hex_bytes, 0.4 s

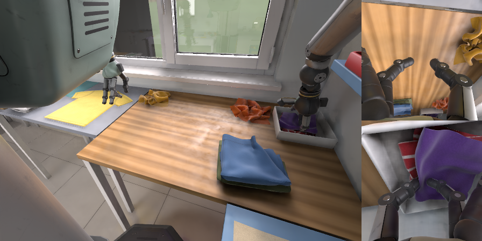R 478 435 541, 22 98 4, 34 -12 93, 11, tips 0 -13 145, 23 103 129, 0 16 147, -23 104 128. L -287 322 701, 12 99 3, 34 -8 94, 28, tips 0 24 145, 23 -98 133, 0 -22 147, -23 -103 129. Base. Camera 482, -3 58 82, 100 5 0

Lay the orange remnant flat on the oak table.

7DD8886D58CD7BF7CFE95800800800800800800800800800800800800800800800800800800C53800800800800800800800800800800800800800800800
